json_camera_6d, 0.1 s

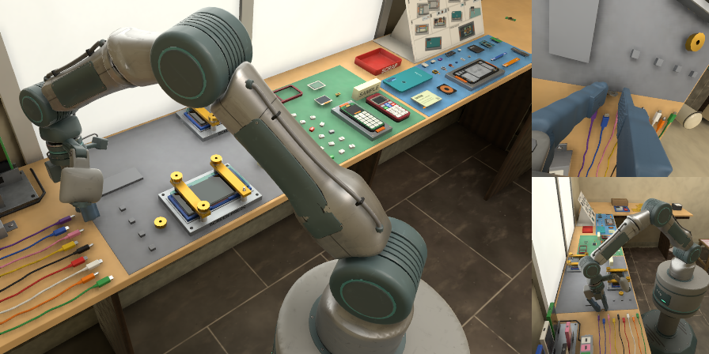R -366 75 965, 9 85 52, 62 36 -70, 21. Base. Camera 760, 6 -73 -68
{"arm": {"position": [-0.366, 0.075, 0.965], "rotation": [0.783, -0.382, 0.491, 0.615, 0.359, -0.702], "gripper": 0.021}, "base": [0.000, 0.000, 0.000]}

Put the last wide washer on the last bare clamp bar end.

{"arm": {"position": [-0.366, 0.079, 0.970], "rotation": [0.783, -0.382, 0.492, 0.616, 0.360, -0.701], "gripper": 0.021}, "base": [0.000, 0.000, 0.000]}
